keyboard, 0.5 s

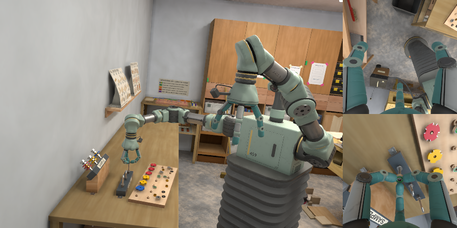R -175 616 1399, 0 100 0, 48 0 -88, 15, tips 0 -16 132, 13 8 132, -13 7 131. L 219 207 769, 0 100 0, -70 0 72, 142, tips 0 82 147, 71 -41 147, -71 -41 147. Base. Camera 711, 2 22 98, 99 -10 0

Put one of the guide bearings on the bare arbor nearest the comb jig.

R> f11 x14
